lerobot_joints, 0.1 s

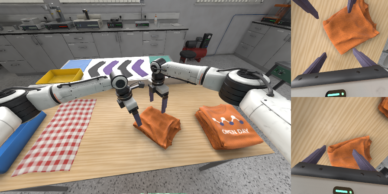R joints 85 9 -97 56 -88 87 -74, 547 -75 70, -10 -5 -99, -85 -51 11, 113. L joints 75 28 -84 95 81 -82 7, 463 62 73, 0 -16 -99, -86 -51 9, 112. Torso joints 381. Base. Head 0 46. Camera 151 0 551, 70 0 -72, 0 -100 0
{"right_j1.pos": 84.8, "right_j2.pos": 8.5, "right_j3.pos": -96.7, "right_j4.pos": 56.0, "right_j5.pos": -88.1, "right_j6.pos": 86.8, "right_j7.pos": -73.5, "right_grip.pos": 88, "left_j1.pos": 74.7, "left_j2.pos": 28.2, "left_j3.pos": -83.7, "left_j4.pos": 94.9, "left_j5.pos": 80.6, "left_j6.pos": -81.5, "left_j7.pos": 6.6, "left_grip.pos": 88, "t1.pos": 381.0, "forward.pos": 0.0, "left.pos": 0.0, "turn_left.pos": 0.0, "pan.pos": -0.1, "tilt.pos": 45.7}

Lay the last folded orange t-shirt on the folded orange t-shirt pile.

{"right_j1.pos": 84.4, "right_j2.pos": 4.7, "right_j3.pos": -97.1, "right_j4.pos": 50.8, "right_j5.pos": -88.6, "right_j6.pos": 87.1, "right_j7.pos": -79.8, "right_grip.pos": 88, "left_j1.pos": 73.9, "left_j2.pos": 28.9, "left_j3.pos": -83.3, "left_j4.pos": 96.0, "left_j5.pos": 79.8, "left_j6.pos": -81.0, "left_j7.pos": 12.1, "left_grip.pos": 88, "t1.pos": 381.0, "forward.pos": 0.0, "left.pos": 0.1, "turn_left.pos": 0.0, "pan.pos": -0.1, "tilt.pos": 45.7}
